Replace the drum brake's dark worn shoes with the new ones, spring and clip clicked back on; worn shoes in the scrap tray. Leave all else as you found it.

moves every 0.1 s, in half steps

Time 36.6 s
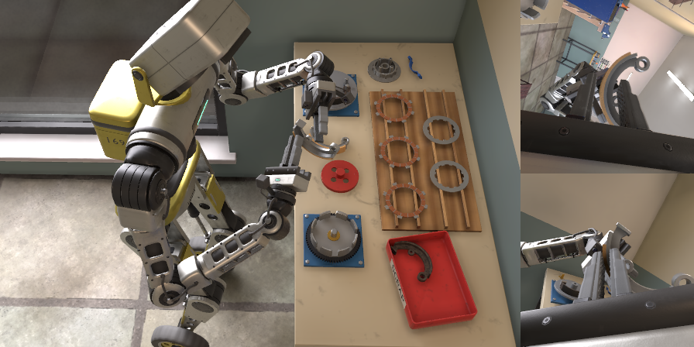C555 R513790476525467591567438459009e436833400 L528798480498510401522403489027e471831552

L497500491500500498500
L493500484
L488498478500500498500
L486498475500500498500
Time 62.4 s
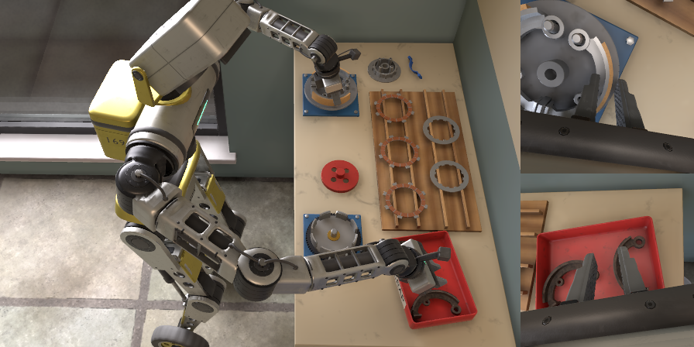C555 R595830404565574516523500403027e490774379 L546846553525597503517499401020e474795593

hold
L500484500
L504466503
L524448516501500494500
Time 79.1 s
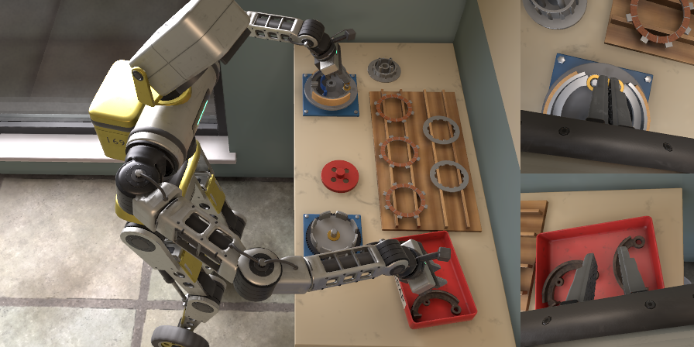C555 R595830404565574516523500403027e490774379 L555841568553585500498500400002e457801591

hold
hold
R500484498 L500496500500500500511
R498464500500500500540 L500494500
R486434502500500500540 L498482500
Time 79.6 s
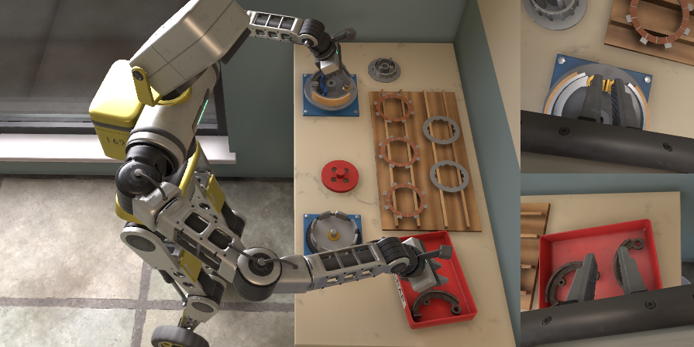C555 R595828404565574516523500403027e490772378 L555841568553585499498500400013e458801592

R471416503500500500540 L496466499502500500540
R463414504500500500540 L487438496502500500540
R459428505500500502540 L473416489500500500540
R469450505 L464416486500500500540
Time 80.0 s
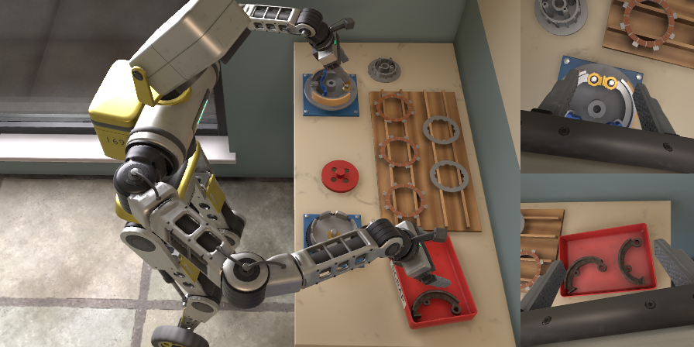C555 R587809405565574515523500403109e484762370 L552828567553585500498501400082e457798593

R481470503500500500500 L462428483500500500528
R492488501 L472450487
L483470493
L492488497
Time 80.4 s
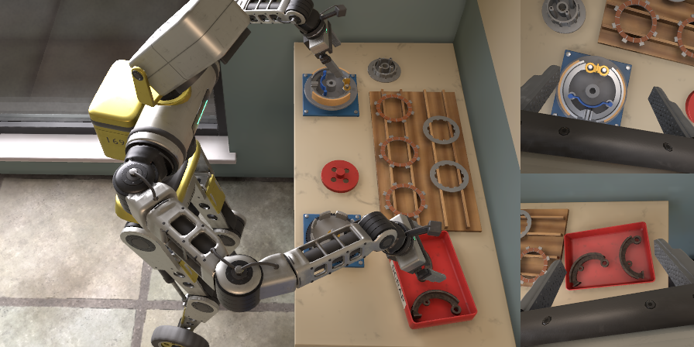C555 R585805405565574515523500403109e483760368 L546816564554584500498501400110e456798594

hold
hold
hold
hold
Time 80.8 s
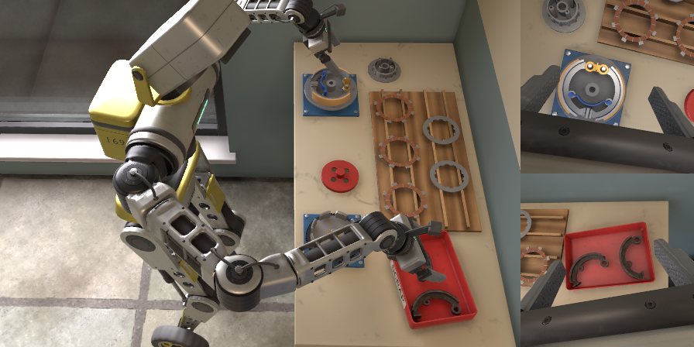C555 R585805405565574515523500403109e483760368 L545816564553585500498501400110e456798594

hold
hold
hold
hold
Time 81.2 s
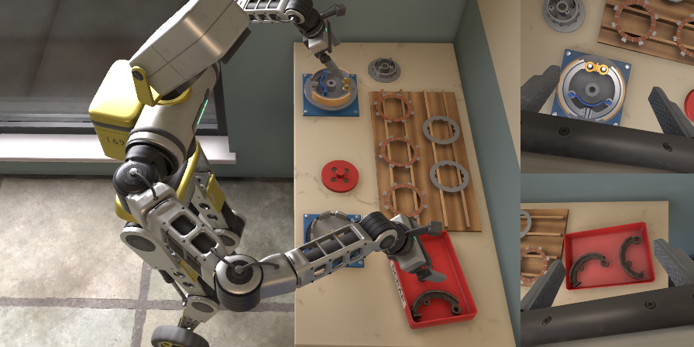C555 R585805405565574515523500403109e483760368 L545816564553585500498501400110e456798594

done
